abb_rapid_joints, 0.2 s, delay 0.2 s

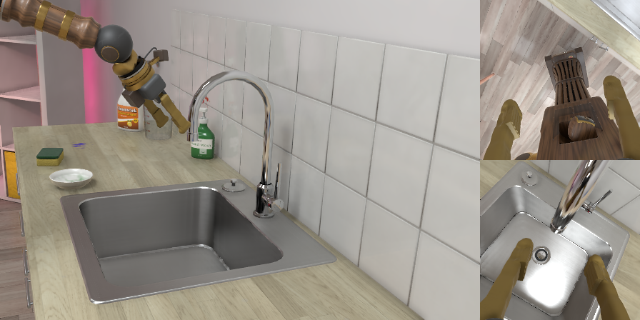R joints 140 -10 -55 97 69 -38 -50, 530 -515 1168, 52 -33 -79, -49 -87 5, 66. L joints 154 -15 31 43 -2 -107 34, 433 -11 1354, 0 0 -100, 0 -100 0, 100. Torso joints 420. Camera -490 -1005 1439, 91 30 -30, 32 -95 4
T_ROB_R: MoveAbsJ [139.7,-10.3,-54.5,96.6,69.2,-38.0,-50.2], vmax, fine, tool0;
T_ROB_R: g_MoveTo 65.6;
T_ROB_L: MoveAbsJ [154.1,-15.0,31.4,43.1,-2.4,-106.7,33.8], vmax, fine, tool0;
T_ROB_L: g_MoveTo 100.0;
Set_torso [419.9];

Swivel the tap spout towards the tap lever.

T_ROB_R: MoveAbsJ [134.6,-6.7,-48.8,91.4,82.2,-21.7,-51.7], vmax, fine, tool0;
T_ROB_R: g_MoveTo 25.6;
T_ROB_L: MoveAbsJ [154.0,-15.1,31.4,42.7,-2.4,-107.0,33.8], vmax, fine, tool0;
